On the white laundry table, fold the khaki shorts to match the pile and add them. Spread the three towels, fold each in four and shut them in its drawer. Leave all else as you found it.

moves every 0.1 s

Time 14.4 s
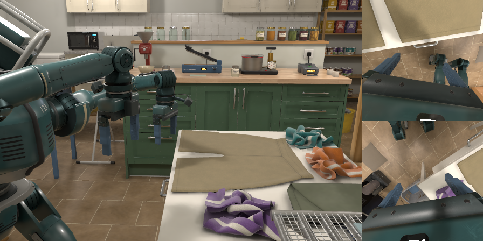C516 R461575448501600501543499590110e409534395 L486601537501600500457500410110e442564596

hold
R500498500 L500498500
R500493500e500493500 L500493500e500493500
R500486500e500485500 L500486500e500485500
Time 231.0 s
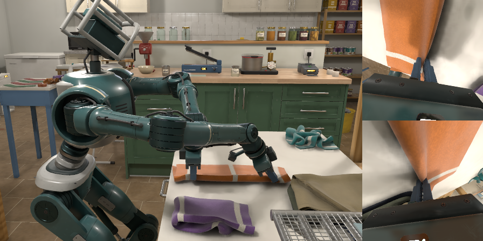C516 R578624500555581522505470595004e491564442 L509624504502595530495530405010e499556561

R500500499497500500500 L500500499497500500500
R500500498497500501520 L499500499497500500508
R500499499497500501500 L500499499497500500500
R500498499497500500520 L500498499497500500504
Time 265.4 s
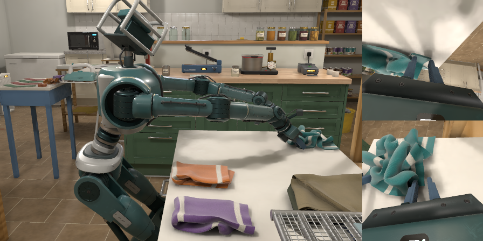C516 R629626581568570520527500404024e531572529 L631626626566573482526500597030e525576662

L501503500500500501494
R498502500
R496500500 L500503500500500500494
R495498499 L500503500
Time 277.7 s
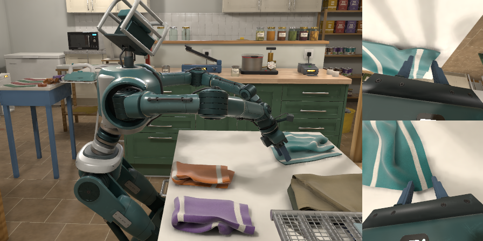C516 R600624546552585510519500402046e523558487 L607623624552585490520500598047e520567676

R501507503 L499507496
R500507502 L500507498
R500507501e501500502 L500507500
R500505500 L500504500
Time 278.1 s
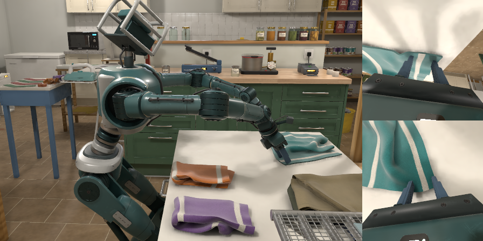C516 R600626547552585510519500402046e523558488 L607626623552585490520500598047e520568675

L500504500
hold
hold
R500504500500500501494 L500503500500500501493
hold
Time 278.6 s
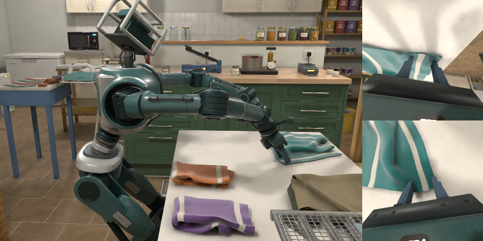C516 R600626547552584511519500402046e523558488 L607626623553584490520500598046e520568675

hold
hold
R500504500499500500494 L500503501500500501494
hold
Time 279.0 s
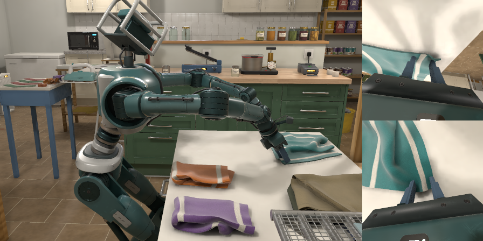C516 R600626547553584510519500402034e523558488 L607626623552585489520500598034e520568675

R500504499
hold
R500504499500500501494 L500504501500500500494
hold
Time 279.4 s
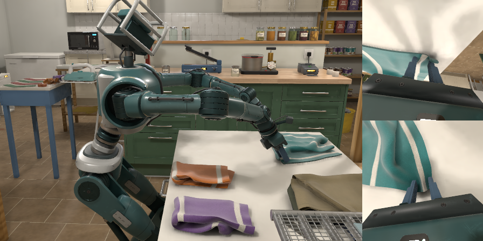C516 R600626547553584511519500402029e523558488 L607626623553584489520500598029e520568675

L500503501
hold
R500504499499501501494 L500503501501499501494
hold
L501504502500500501500
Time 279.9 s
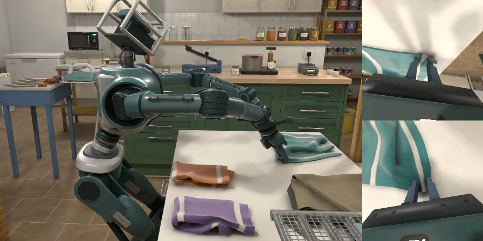C516 R600626547552585510519500402023e524558489 L607626623552585490519500598023e520568675

R500504498
R500504498500500501494 L500503502500500500494
hold
L500504502501499501500
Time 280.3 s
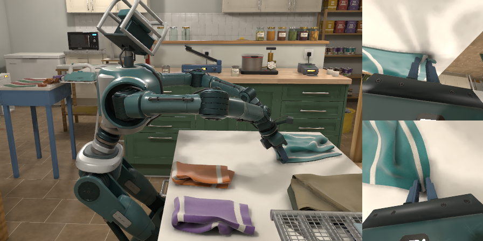C516 R600626547552585511519501402017e523558488 L607626622553584489520501598018e520568675

hold
R500504498499500500493 L500504502501500501493
hold
hold
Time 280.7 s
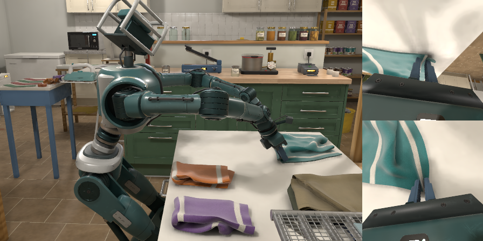C516 R600626547553584511519500402011e523558488 L607626622552585489520500598012e520568675

hold
R500504498499501501497 L501504503500499501496
R500504498499501501497
R501504497499500501497
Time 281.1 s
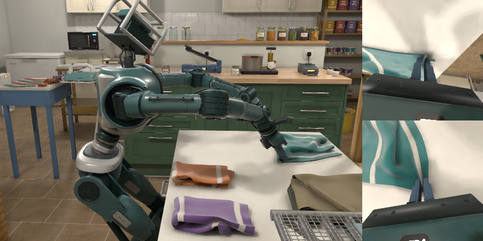C516 R600626548553584511519500402005e524558489 L607626622552585488520501598009e520568675

hold
hold
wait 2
R500504496499501501490
hold
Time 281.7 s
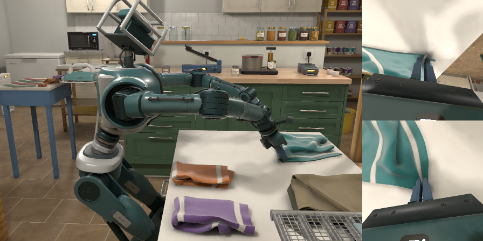C516 R600626548552585511520501402004e524558489 L607626622552585488520501598009e520568675

hold
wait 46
R501496501499504500500 L500496499
R502488505499506500500 L499488495
R504480504499506500500 L501480496501498500500
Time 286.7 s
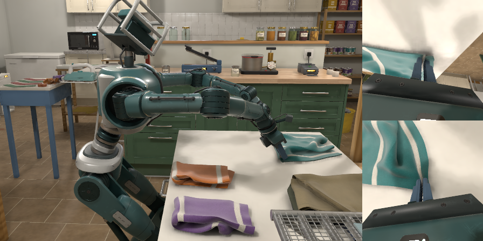C516 R601624549553585508515500401004e524557490 L606624621552585489520501598007e520567674

R504476501500505500500 L502476498501496499495
R504476499500505500500 L503475499501495500500
R505474499500505500500 L505474500500495500500
R506473500500505500500 L505473501500495500500e502484494
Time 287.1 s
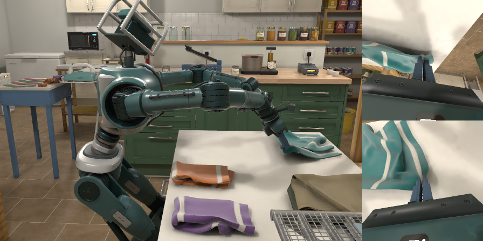C516 R603613549553585504508500400004e524552492 L608613620552585493513500599004e521562672

R506472500500505500500 L505472501500495500500
R505472499500505500500 L504472500500496500500
R506470499500505500500e498483507 L503471500500496500500
R506469499500505499500e499484508 L502469500500495499500
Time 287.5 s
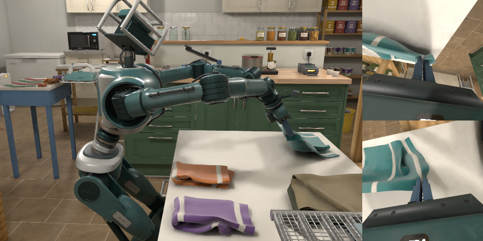C516 R605600549553585501501500400004e524546495 L609600620553585496507500600004e522555670

R505468500499506497500e498486507 L501467500500495497500
R505467499499506497500e498487507 L501467500501495497500
R506465500500506497500e497485508 L501466500500495497500
R505466500500506497500 L501466500500495497500
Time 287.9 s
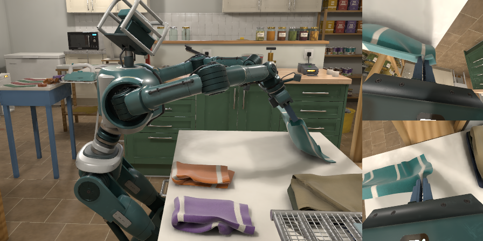C516 R607585549556583496492500400004e523540499 L610585620556583500500500600004e521549668

R503467500499505497500 L501467501500495497500
R502468500499502496500 L500468500500496497500
R501470499500500496500 L499470500501497497500
R500471499500499497500 L497471500501498496500
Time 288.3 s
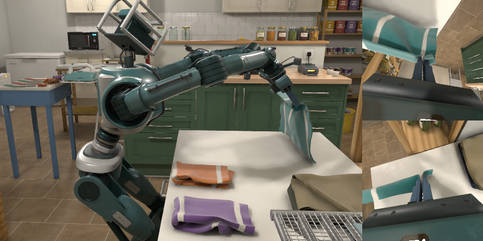C516 R608571549560579493489500401004e522534501 L610571620560580504494500600004e521543666

R500472500500499497500 L496472500500498496500
R499473501499499497500 L495472501500498497500e494485500
R498476500499499497500 L494476501500499498500
R499485499 L496486500500499499500
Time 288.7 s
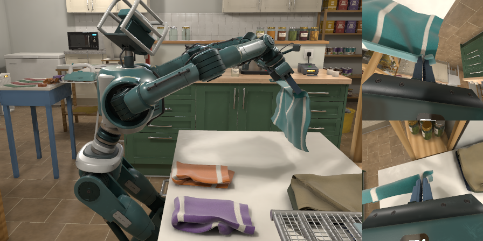C516 R608559549564577494491500400004e520530501 L607559620564577505492500600004e518537666

L499495500
R501500500
hold
hold
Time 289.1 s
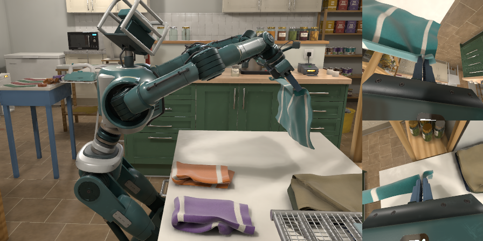C516 R608558549564577494491500400004e519530501 L607558620564577505492500600004e518536666

hold
L500501501
R500500499
L500501501
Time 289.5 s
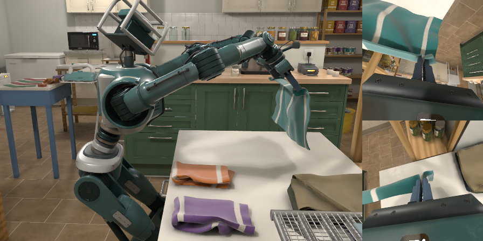C516 R608558549564576494491500400004e519530501 L607558620564577505492500600004e518537666

hold
hold
hold
hold
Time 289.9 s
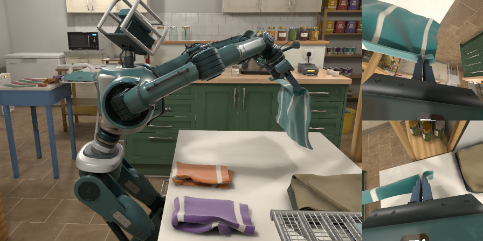C516 R608558548564576494491500400004e519530501 L607558620564577505492500600004e518537666

hold
hold
hold
hold
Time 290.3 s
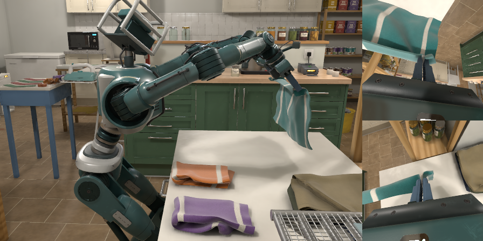C516 R608558548564576494491500400004e519530501 L607558621564577505492500600004e518537666

hold
hold
hold
hold
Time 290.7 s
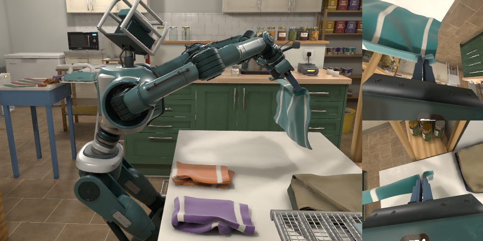C516 R608558548564576494491500400004e519530501 L607558621564577505492500600004e518537666

hold
hold
hold
hold
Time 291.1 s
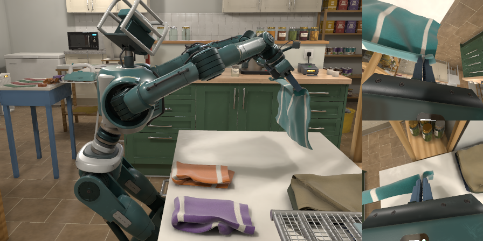C516 R608558548564576494491500400004e519530501 L607558621564577505492500600004e518537666

hold
hold
hold
hold
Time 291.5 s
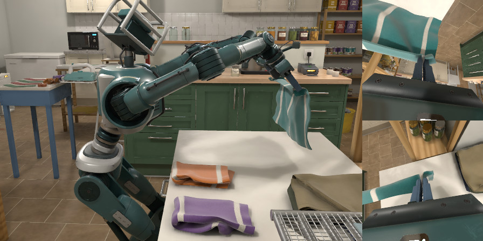C516 R608558548564576494491500400004e519530501 L607558621564577505492500600004e518537666

B499501499
B494506497
B487514494
B480522491
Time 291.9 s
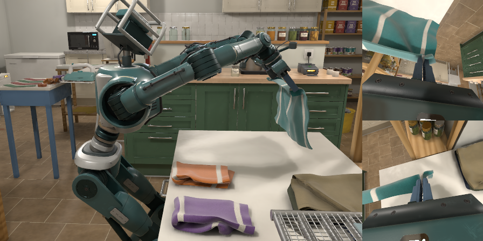C516 R604558550564577493490500401004e516530503 L604558622564577504493500600004e516537668

B474527489
B471530488
R499499500 B472531487
B474529488
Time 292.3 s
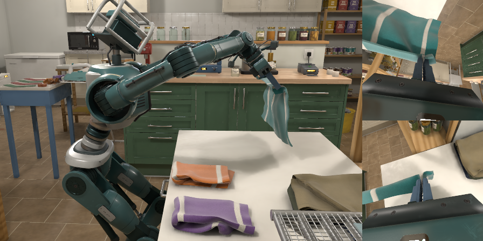C516 R590558557564576491486500401004e501530513 L593558629564577502497500600004e507537678

B478524489
B484517492
B491509496
hold
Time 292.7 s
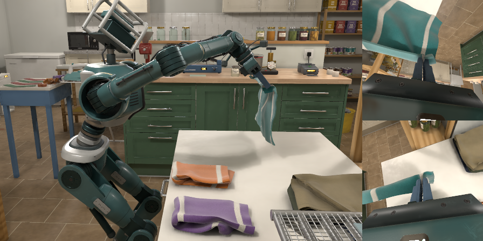C516 R583558561564576489484500401004e492530520 L587558633564577501499500600004e502537684

hold
hold
hold
hold
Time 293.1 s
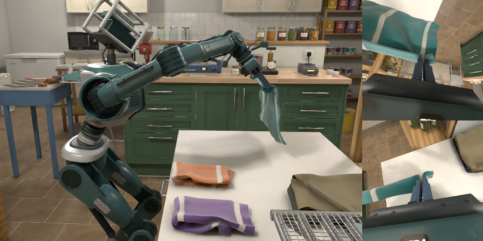C516 R583558561564576490484500401004e492530519 L588558633564577501499500600004e502537684

L500500500
hold
hold
hold
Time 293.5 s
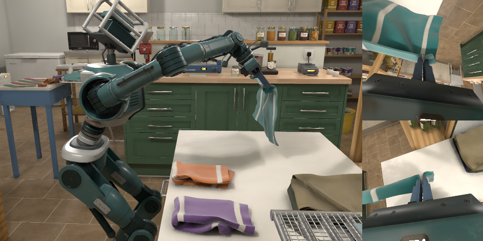C516 R583558561564576490484500401004e492530519 L588558633564577501499500600004e502537684

hold
hold
hold
hold
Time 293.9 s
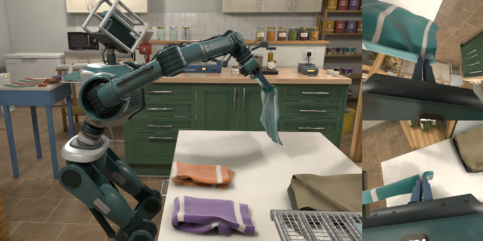C516 R583558561564576490484500401004e492530519 L588558633564577501499500600004e502537684

hold
hold
hold
hold
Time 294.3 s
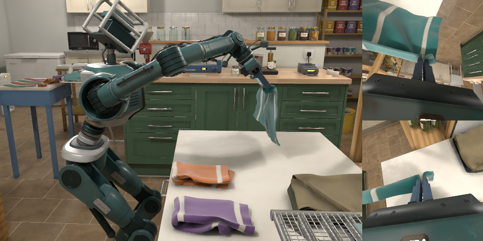C516 R583558561564576490484500401004e492530519 L588558633564577501499500600004e502537684

hold
hold
hold
hold
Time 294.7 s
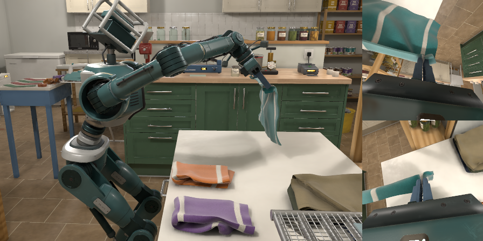C516 R583558561564576490484500401004e492530519 L588558633564577501499500600004e502537684

hold
hold
hold
hold
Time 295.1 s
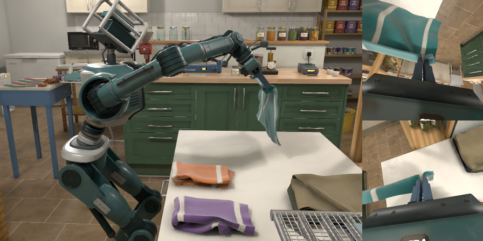C516 R583558561564576490484500401004e492530519 L588558633564577501499500600004e502537684

hold
hold
hold
hold
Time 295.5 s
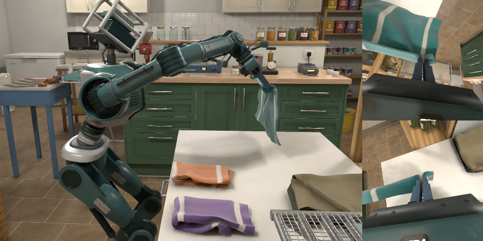C516 R583558561564576490484500401004e492530519 L588558633564577501499500600004e502537684

hold
hold
hold
hold
hold
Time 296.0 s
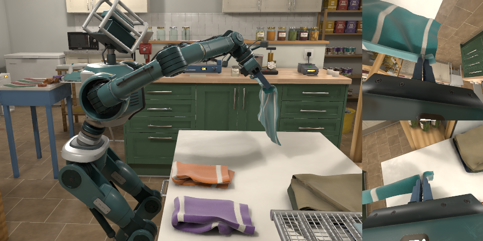C516 R583558561564576490484500401004e492530519 L588558633564577501499500600004e502537684

hold
hold
hold
hold
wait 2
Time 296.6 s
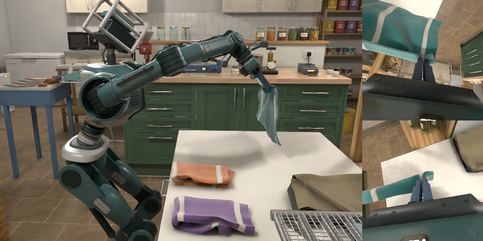C516 R583558561564576490484500401004e492530519 L588558633564577501499500600004e502537684

hold
hold
R501505490500499501500 L501505490
R503510480500498501500 L501509480500501501500
R503513477501498501500 L501512478
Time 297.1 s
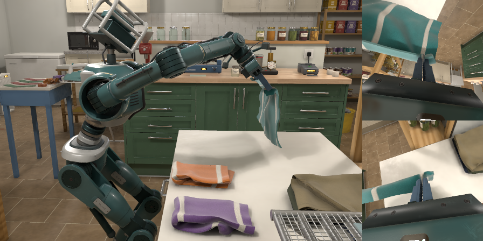C516 R583559558563577490485500401004e491531516 L588560630564577500499500600004e503537681

R501513482500498502500 L501512483500501501500
R500513488500498502500 L500513488500502501500
R499514492500499502500 L499514492500502501500
R494516496 L494515496500501501500
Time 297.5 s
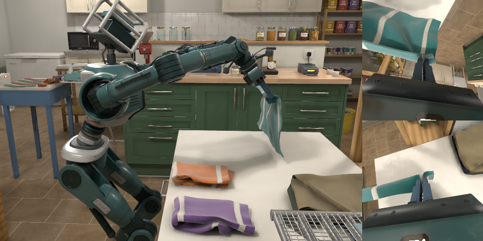C516 R584566550561579493489500401004e490535511 L588566622562578499502500600004e505540678

R488516500500500501500 L489516500500500502500
R483516501 L483517502
R481516501500500501500 L480517501500500501500
R480516501500500502500 L480516501500500501500e496501514
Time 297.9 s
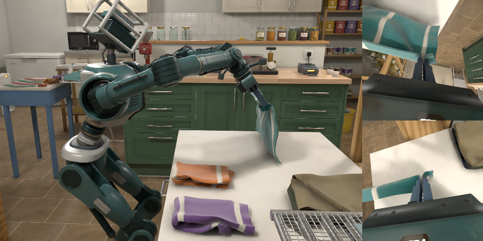C516 R577573551560579493489500401004e488536506 L581573622561579499501500600004e504542683

R481515500 L481515501
R481515501 L481514502500500502500
R481515501500500501500 L481515502
R481514501 L480515501
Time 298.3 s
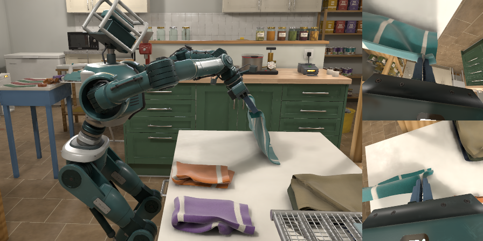C516 R570579551559580493489500401004e485538500 L574579623560580499501500600004e503543688

R480514501500500502500 L480515501500500501500
R480514500 L481514501
R481514501 L481514502501500502500
R481515501501500501500e493500493 L480515502
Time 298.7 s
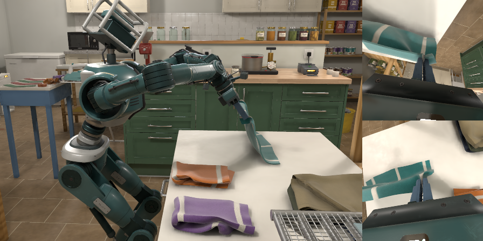C516 R560586552558581494489500401004e482540496 L564586623558581499502500600004e502545693

R481515500e493501493 L481515501500500501500
R481514500500500502500 L482515501500500502500
R481516501 L481516501
R482517501500501502500 L481517502500500502500e497502507
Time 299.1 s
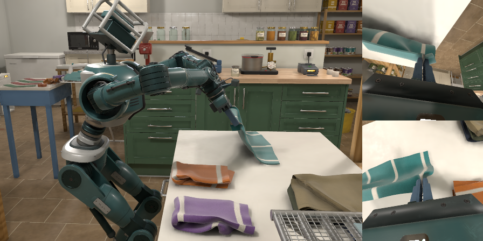C516 R553592552557582494490500401004e480541493 L557592624557582499502500600004e501548696

R482517501500501502500 L482517502500500502500
R482517501500500502500 L482516501500500502500
R482517500500500502500 L482517501500500502500
R482517500500500503500 L482517501500500502500
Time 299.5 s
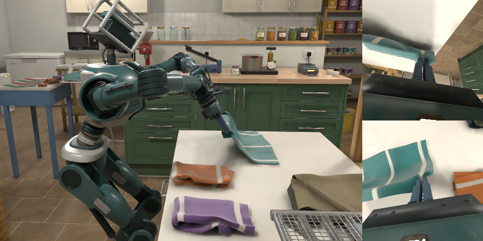C516 R544601552554584494489500401004e478543491 L548601624555584499502500600004e500550698

R482517501 L482518501500500503500
R482517501500500502500 L482517501
R482517501500500502500 L482516501501500502500
R482517501500500503500e499504497 L482517502501500503500
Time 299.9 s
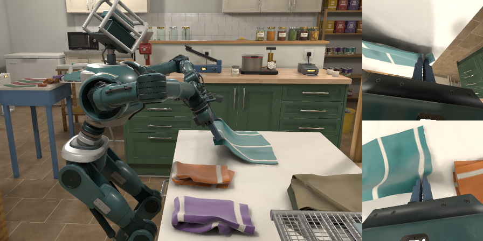C516 R537607553552585494489500401004e478546489 L541607624552585499502500600004e500553699

R482517500501501503500e498503497 L482517502500500503500
R482517500501501503500 L482517501500500503500
R482517501500500503500 L482517501500500503500
R483516501500500503500 L483516501500500503500
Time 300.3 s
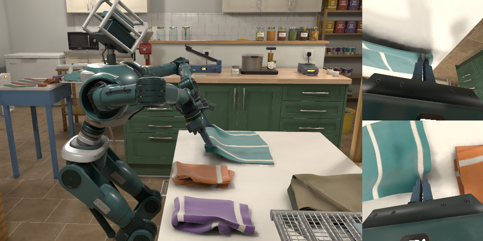C516 R529615553548588495489500401004e477549488 L533615625549587499502500600004e500556700

R484515501500500503500 L483515502500500503500
R484514500500500503500 L484514501501500503500
R485512500500500503500 L486513501501500503500
R486511500500500503500 L486511501500500503500
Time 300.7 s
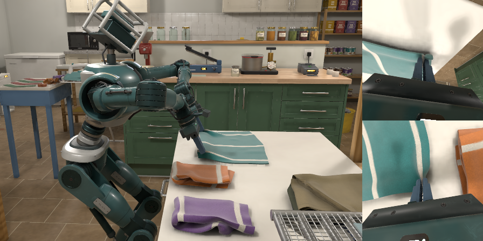C516 R521622554544590495489500401004e477552487 L525622625544590499502500600004e501559700

R488510501500500502500 L488509501500500502500
R493506500 L493506501
hold
hold
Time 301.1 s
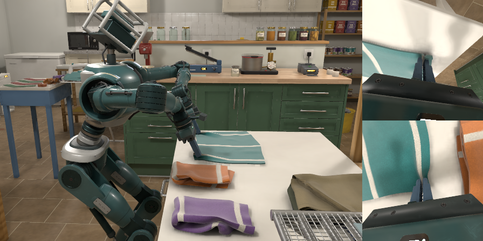C516 R518625554542590495489500401004e477553487 L521625626543590499502500600004e501561700

hold
R500501497500500501510 L500501503500500501510
R499502494500500501514 L500502506500500501514
R499502494e495498496 L500502506
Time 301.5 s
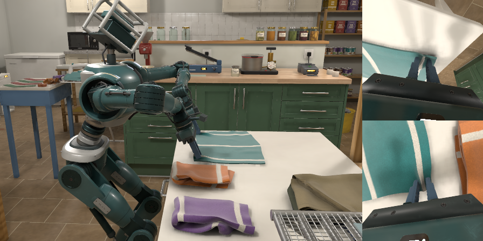C516 R517625552542591495489500401018e476553486 L521626627542591499502500600018e500561701

R500502495500500500509 L500502505500500501509
R500501495500500501500 L500502505
R500501496500500501510 L500501504500500500509
R500500497 L500500504500500500500
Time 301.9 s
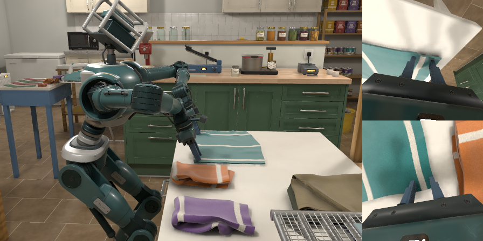C516 R517626550541591496490500401037e474553485 L521626629541591499502500600036e498561703

R500499497500500501505 L501499503500500501504
R500492498500500502500 L501492502500500503500
R501484498501500504503 L501484501500500504504
R501479498501500505500 L501479501500500504500e497485501
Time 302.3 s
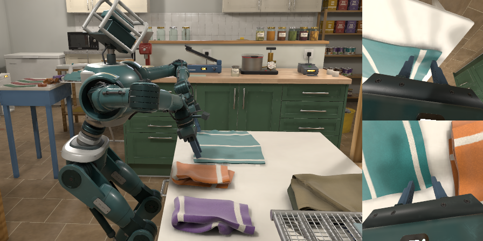C516 R517623549538593496490500401043e473551483 L522623630538593499502500600044e497559705

R502478499500499504500 L502477501500499504500
R503482501498494504500 L503482500499494504500
R504487501497488504500 L505488499497489504500
R506490501497485504500 L507490499497487504500
